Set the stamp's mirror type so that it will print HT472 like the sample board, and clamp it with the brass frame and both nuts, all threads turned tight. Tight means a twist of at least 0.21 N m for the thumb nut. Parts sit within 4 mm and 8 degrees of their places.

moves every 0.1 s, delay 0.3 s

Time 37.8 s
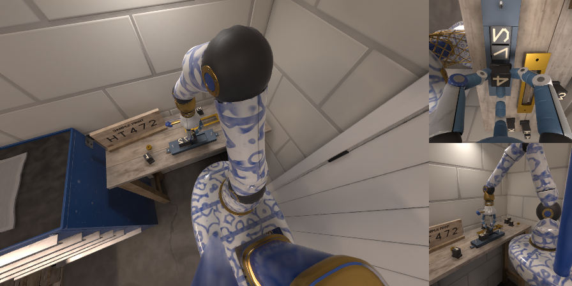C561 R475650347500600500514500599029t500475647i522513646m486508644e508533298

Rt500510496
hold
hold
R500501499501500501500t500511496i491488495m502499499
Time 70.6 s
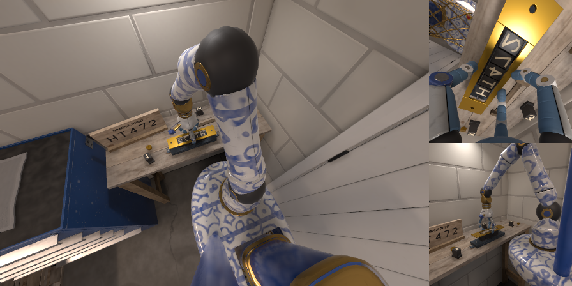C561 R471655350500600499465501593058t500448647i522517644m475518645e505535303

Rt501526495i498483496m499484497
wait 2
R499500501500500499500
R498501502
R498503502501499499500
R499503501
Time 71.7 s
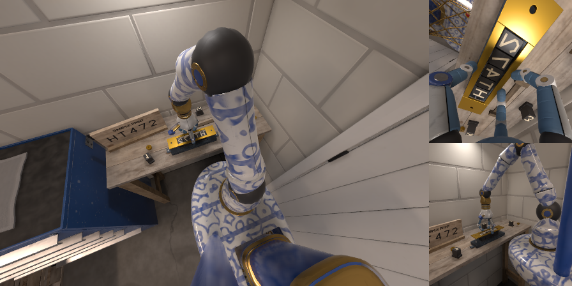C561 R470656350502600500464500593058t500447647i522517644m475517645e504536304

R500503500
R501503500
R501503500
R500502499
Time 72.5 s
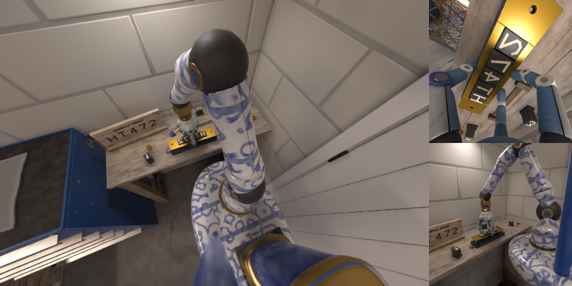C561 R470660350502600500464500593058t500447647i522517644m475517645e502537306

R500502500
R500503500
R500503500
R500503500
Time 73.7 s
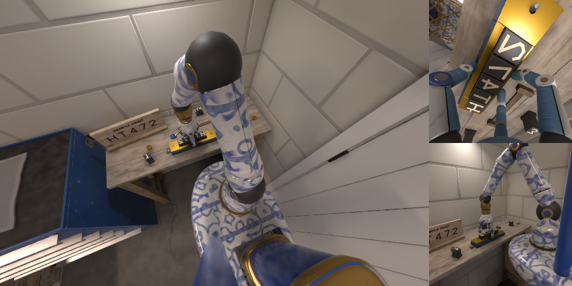C561 R470664351502600500464500593058t500447647i522517644m475517645e500539309

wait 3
R501501500t501519497i499489498m500491498
Rt500506500i500497500m500497500
Rt500499500i501500500m499500500
R500501500t500499500i501501500m498501500
Rt500499500i502501500m497501500
Rt500499500i503502501m496501501
R500501500t500495500i511505501m490505501
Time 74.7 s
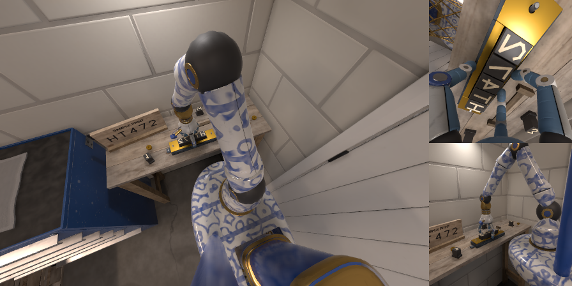C561 R470664351501600500464500593060t500445646i522517644m475517645e501539309

Rt500492500i522510502m480510502
R500498500t500494500i529512502m476512501
R500495500t500499500i528512501m477511500
R500488500t500503500i512505500m493503500
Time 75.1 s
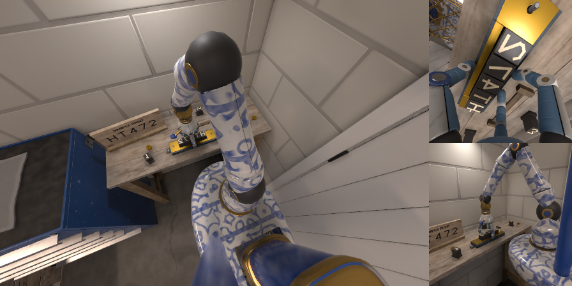C561 R470664351502600500464500593065t500442646i524518644m472518644e500539309

R500482500t500505500i499499500m502499500
R500479500t500505500i493497501m506497501
R500480500t500505500i494497501
R500487500t500504500
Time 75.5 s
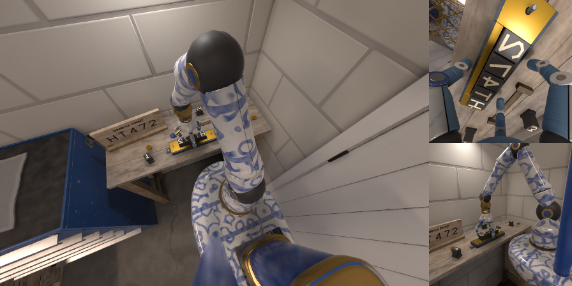C561 R470663350502600500464501593105t500437646i552530646m449529646e502538307

Rt500504500
hold
hold
R495498498500503500500i498499500m502499500
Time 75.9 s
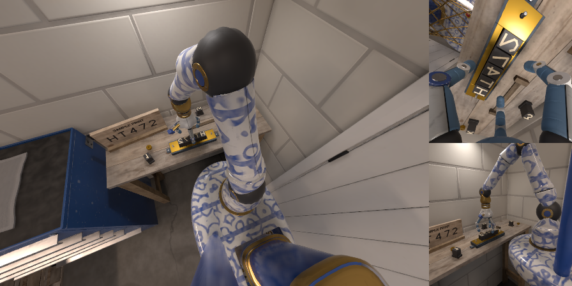C561 R470654351502600500464500593093t500444646i546527647m454527647e505536303

R487497496500507500500t500506500i493496500m507496500
R473496493500512500500t500511500i490494500m510494500
R460497491500517500500t500512500i490494500m510494500
R451498489500522500500t500512500i490494500m510494500
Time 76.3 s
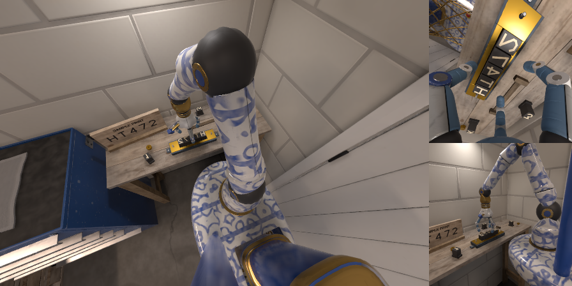C561 R470654350502600500465501594090t500447646i546527647m454526647e504536303

R446499487501525501500t500512500i489494500m511494500
R445499486501525501500t500511500i490494500m510495500
R444499486500525501500t500505499i493496498m507496498
R445500487500525501500t500501500i498499500m502499500
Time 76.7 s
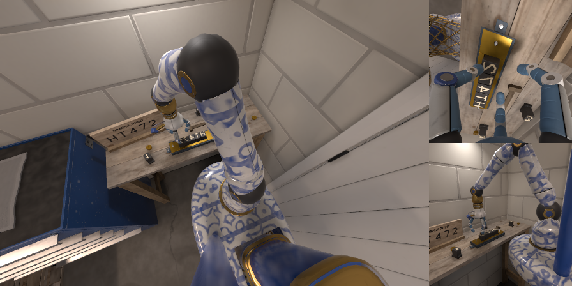C561 R454653347502600500488501599065t500460647i535520647m465520647e497538303

R447500487500524501500t500502499i497498499m503498499
R454503489500521501500t500509498i490494497m510494497
R464506492500517501500t500501500i499499500m501499500
R478508495500510501500t500505499i493496498m507496498
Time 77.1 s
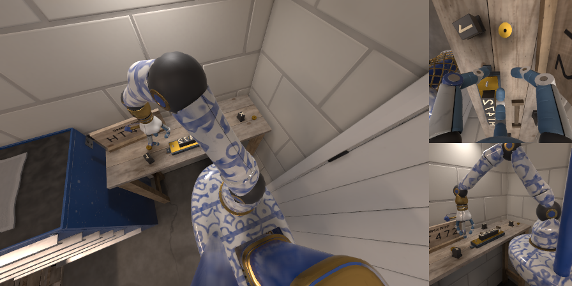C561 R431653341502600500525500597044t500469646i525515646m474515646e484544302

R490508497501505501500t500497502i505503502m495503502
hold
Rt500497501
hold
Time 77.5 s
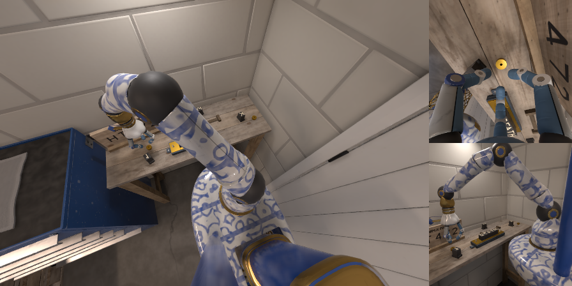C561 R415655337501600499548500588034t500473645i521512645m479512645e474551301

R500500500
hold
hold
hold
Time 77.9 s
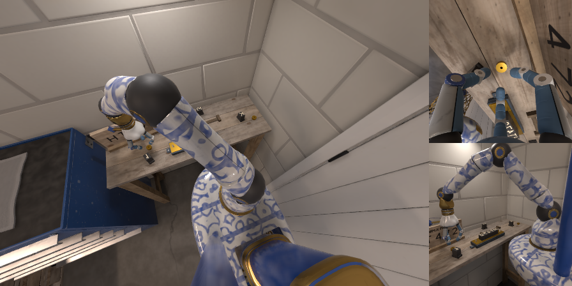C561 R414656337500600500549500587042t500471646i525514647m475514646e473551300

R501505501
R501512502
R501520503
R501524502500500501500
R501523501
R501519501
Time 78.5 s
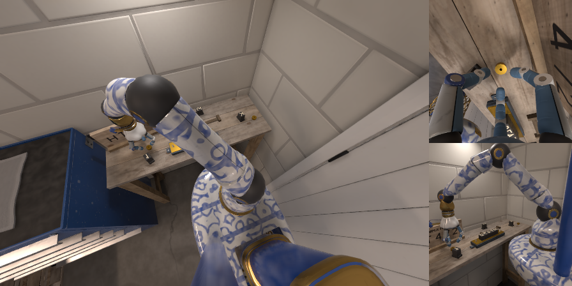C561 R414658338500600500549500587042t500471646i525514647m475514646e472552301

R500514500
R500508500
R500503500
hold
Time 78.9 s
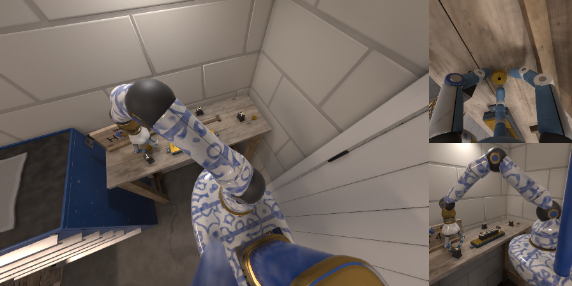C561 R415669338500600500549500587042t500471646i525514647m475514646e469556303

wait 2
Ri501501500
hold
Ri501501501
hold
Rt500502501i499499501m501499501
Rt500508500i494497500m506496500
Rt500512500i490494500m510495500
Rt500512500i489494500m511494500
Rt500505500i496497500m506497500
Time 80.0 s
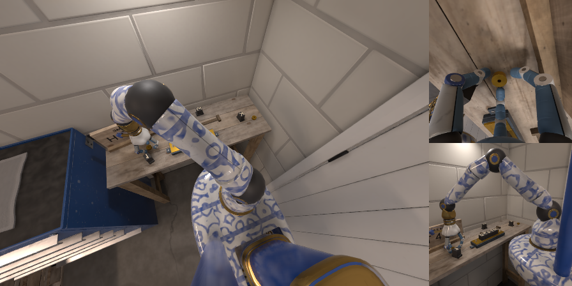C561 R415669338500600500549500587041t500471647i524514646m475514646e469557303

Rm501499499
Rt500508495i489494494m510494494
Rt500516492i481489489m518489489
R501502500t500520489i476486484m523487485
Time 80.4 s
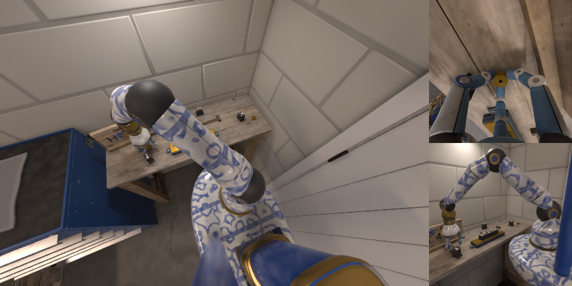C561 R414669339499600500549500587024t500481648i518510647m482510647e469556304

R501496500t500519490i477486485
R501489500i478486486
R500477500m521487487
R501469500
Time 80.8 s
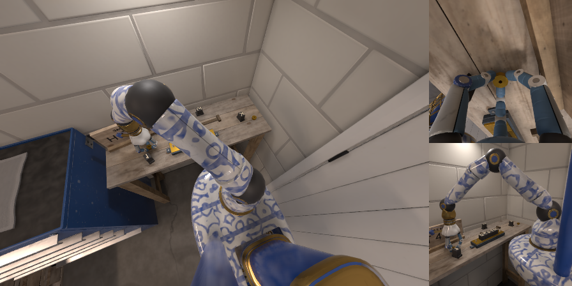C561 R415670338499600500549500587021t500482646i516510646m484510645e469556304

R507468500500502500500
R515471499499506500500
R530479498499511499500
R544488497500516499500
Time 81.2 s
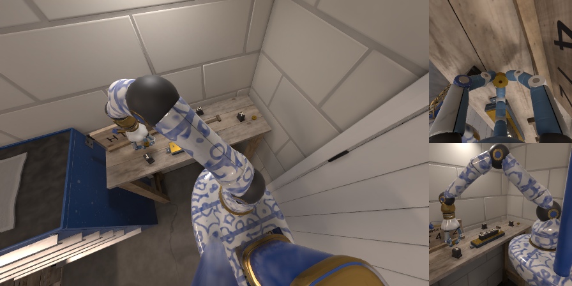C561 R415661338499600500549500587021t500482646i516510646m484510645e472553302

R553495496500520499500
R556498496500521499500
R550503497500518499500
R539507497499514499500
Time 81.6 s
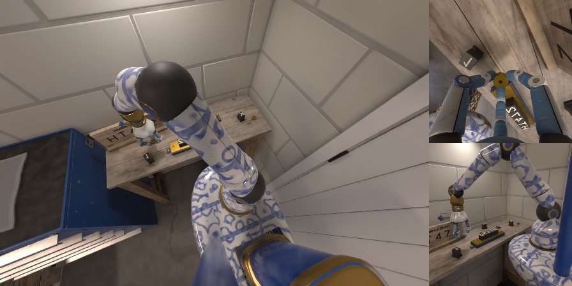C561 R429652337499600500564500576021t500482646i516510646m484510645e482544298

R523510498499509499500
R510509500i479485486m521486487
R503506500
hold
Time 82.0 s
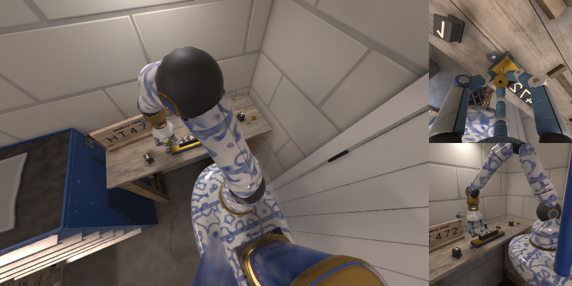C561 R448654336499600499581501559021t500482646i516510646m484510645e492537294

R500500500
hold
hold
hold
R499500500
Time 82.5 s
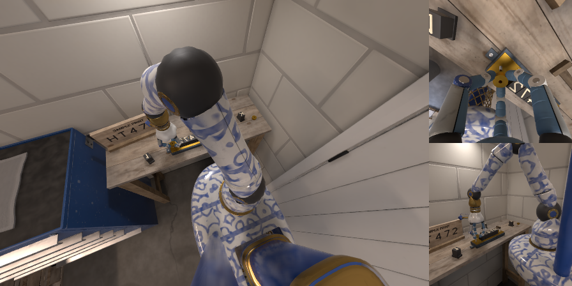C561 R450656336500600499582500557021t500482646i516509646m484510645e492537295

R497500501
R496501502m520485487
R496502503499501501500
R497503502
R498504501
R499504500
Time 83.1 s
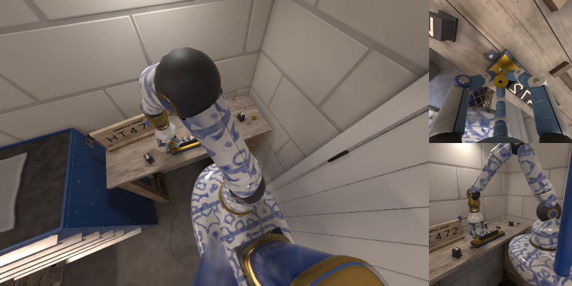C561 R449656336500600499582500558021t500482646i516509646m484510645e491538295

R500504500
R501504500
R500505500
R500505500
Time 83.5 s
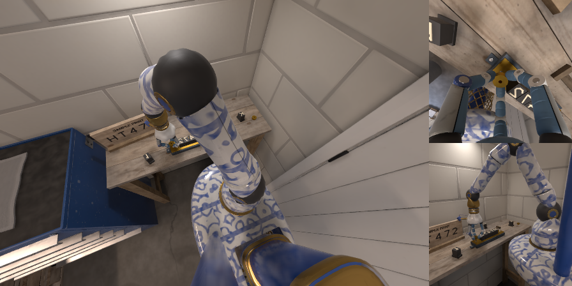C561 R448658337499600498582501557021t500482646i516509646m484509645e490539296

R500505500
R500505500
R500505500
R500505500
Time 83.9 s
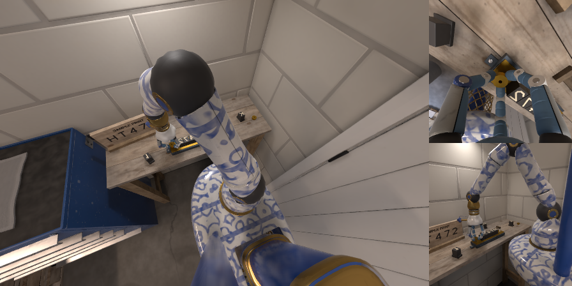C561 R448660337499600498582501557021t500482646i516509646m484509645e489540297

R500504500
R500499500
Ri480484487
hold
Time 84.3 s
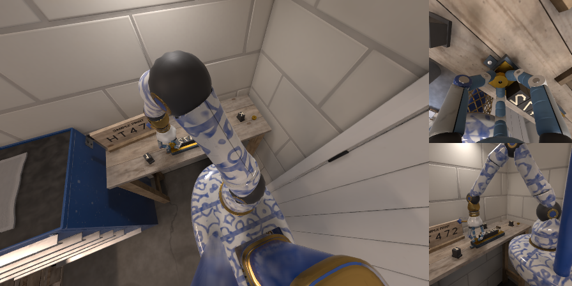C561 R448662337499600499582501557021t500482646i516509645m484509645e488540298

hold
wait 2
R500500500500507500500
R500500500500515500500
R500500500500519500500
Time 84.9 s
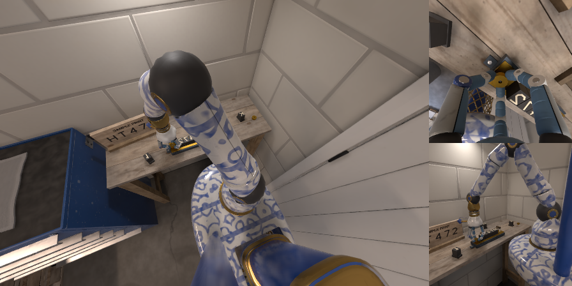C561 R448662337499600499582501557021t500482646i516509646m484509645e488540298

R500500500500519500500
R500500500500519499500
R500500500500519499500i479485486m519485487
R499500500500519500500
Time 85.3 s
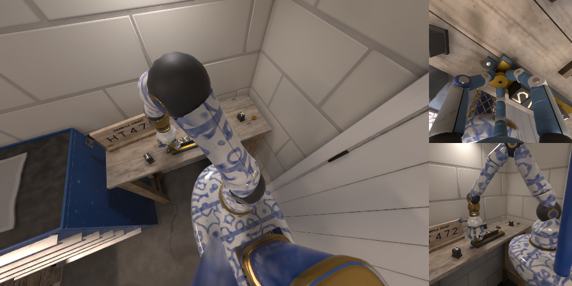C561 R448662337499600499591502542021t500482646i516509646m484510645e487540297

R500500500500518500500
R500500500500511500500
R499500500500504500500
hold
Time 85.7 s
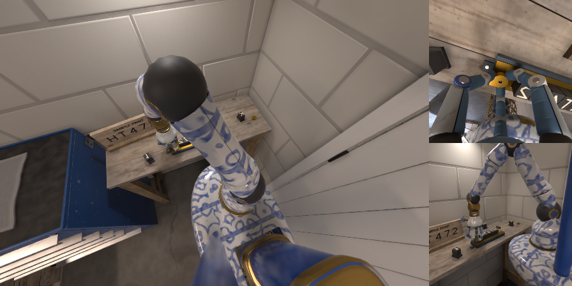C561 R448662337499600499599501515021t500482646i516509646m484510645e486541295

hold
R500499500500499500500t500510495i489492494m510492494
R500498500500497500500t500499500i499500500m501500500
R500497500500495500500i501500500m499500500
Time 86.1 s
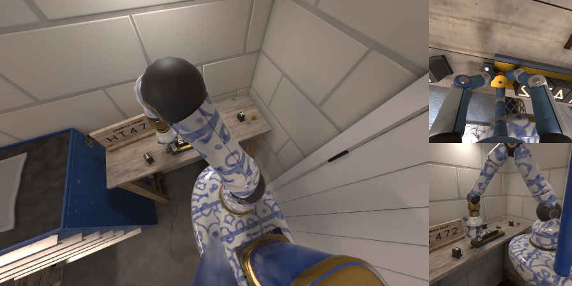C561 R448662337499600499600501505021t500482646i516509646m484510645e485541295

R500496500500494500500t500499500i501500500m499501500
R500496500500492500500t500499499i501500499m499501499
R500495500500490499500t500498499i502501499m498501499
R499492499502489496500t500490500i508505500m492504500
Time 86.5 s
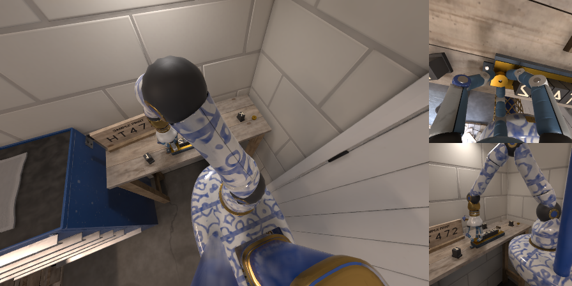C561 R448661337499600499600501510025t500480647i518510646m483511646e486540295

R498489498503489492500t500486501i512507501m487507501
R497489497505491486500t500486501i512507501m488507501
R497491497507493479500
R496491496509495475500
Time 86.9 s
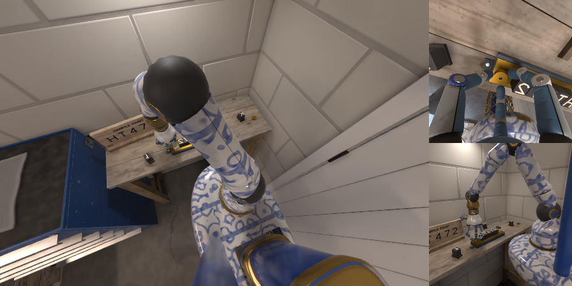C561 R447658337503600501597497524036t500474646i523513646m478513646e487540294

R496492496510496474500
R498494495509496476500m499500500
R500498494507497479500
R503503493505498485500
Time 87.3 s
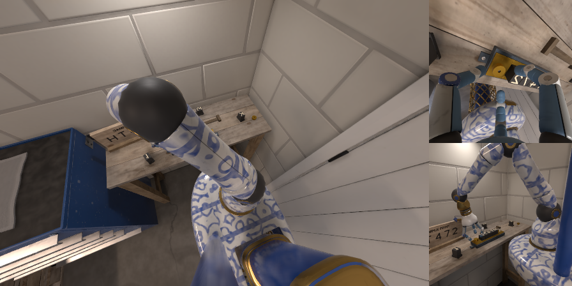C561 R447654335532594512589466531058t500463647i532518647m468519646e478544288

R506506494503499491500
R507506495
R505506496
R503503498500500500500
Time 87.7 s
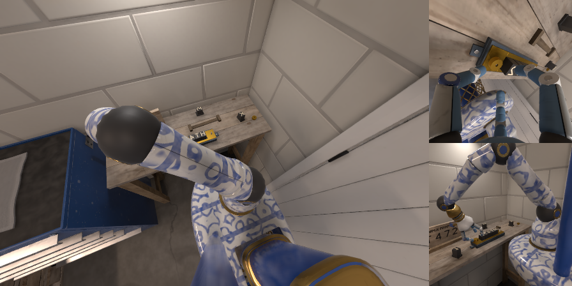C561 R448653334553582521576443530059t500463647i532518647m468519646e467552282

R501501499
hold
hold
hold
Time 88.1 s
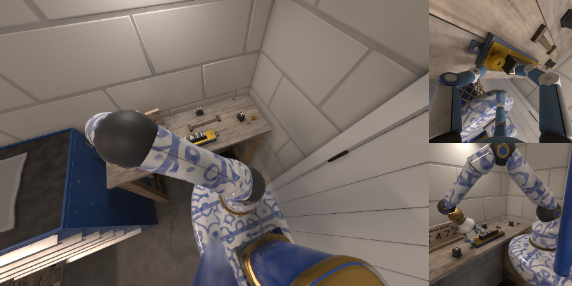C561 R450655332556580523574440530059t500463647i532518647m468519646e466553281

R519499504
R534499507
R523499510
R499500510
R485500505
R482500501
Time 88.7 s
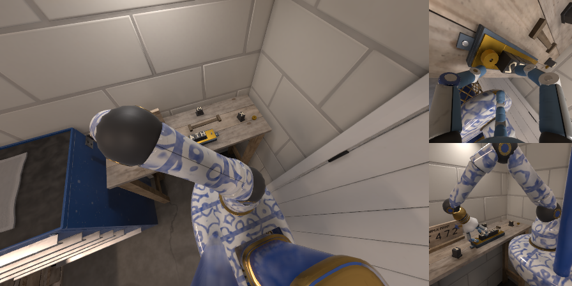C561 R457655333556580523574440530059t500463647i532518647m468519646e469550281

R482500505t500498500
R483500511t500497500
R490500519t500497500
R500501520
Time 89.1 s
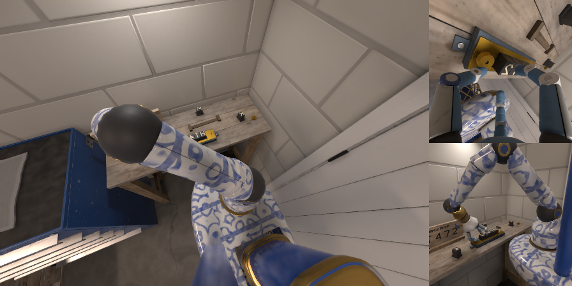C561 R454655335556580522574440531057t500465647i532518647m468519646e467552283

R509501516501501500500t500502500
R514500513t500504500
R513500513t500506500
R506501512t500507499
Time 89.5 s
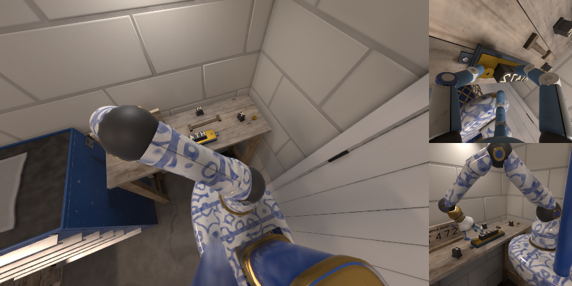C561 R450655340555580522574440531062t500458647i532518647m468519646e465555285

R487501499t500505499
R474500482t500501500
R485500467t500499500
R507500463
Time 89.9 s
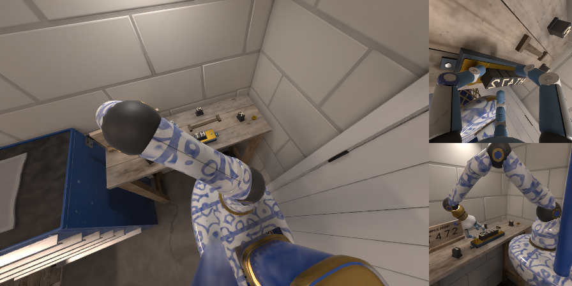C561 R454655346556580522574440530059t500463647i532518647m468519646e465555288

R529499478t500499500
R536499497
R521500509
R499500511
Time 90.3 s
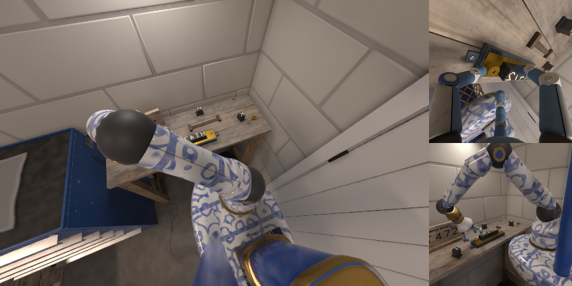C561 R449656335556580523574440530059t500463646i532518647m468519646e465554282

R486500506
R483500500
R482500504t500497501
R483500511t500495501
